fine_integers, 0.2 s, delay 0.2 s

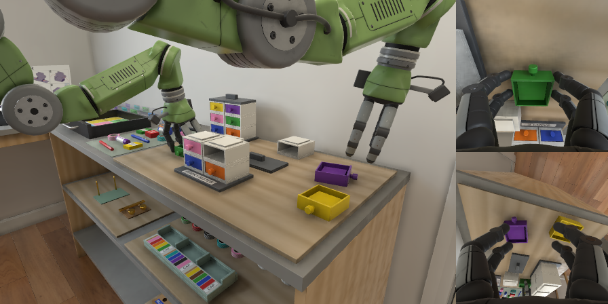R 557 -289 110, -6 20 -98, -95 -30 0, 72, tips 18 -44 147, 18 43 147, -18 43 147, -18 -43 147. L 458 164 31, 20 2 -98, -7 100 1, 68, tips 18 41 146, 18 -42 147, -18 -42 147, -18 42 147. Base. Camera 9 -479 275, 66 69 -32, 72 -70 -2
55744,-28870,11020,-24219,17829,2475,7152,1841,-4411,14680,1842,4341,14699,-1842,4341,14693,-1842,-4341,14676,45804,16351,3098,-1020,29344,239,6768,1842,4146,14647,1842,-4222,14662,-1842,-4167,14670,-1842,4216,14667,0,0,0

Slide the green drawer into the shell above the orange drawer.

55746,-28881,11011,-24217,17828,2476,7195,1840,-4429,14679,1842,4377,14700,-1842,4377,14694,-1842,-4376,14677,45801,16364,3016,-1020,29321,239,4708,1842,3366,14553,1842,-3142,14567,-1842,-3102,14575,-1842,3122,14570,-6,0,0
